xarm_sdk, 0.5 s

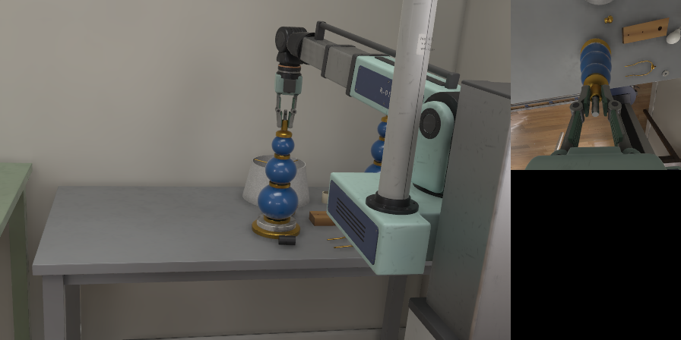R 680 186 1048, 0 0 -100, -14 -99 0, 18. Base. Camera -983 609 1412, 94 -20 -29, -18 -98 7
arm.set_servo_cartesian([680.5, 186.0, 1048.1, -179.9, -0.1, -7.9])
arm.set_gripper_position(158)
base.move(0.0, 0.0, 0.0)

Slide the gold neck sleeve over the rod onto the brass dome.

arm.set_servo_cartesian([681.3, 185.0, 1047.3, -180.0, -0.1, -7.9])
arm.set_gripper_position(310)
base.move(0.0, 0.2, 0.0)
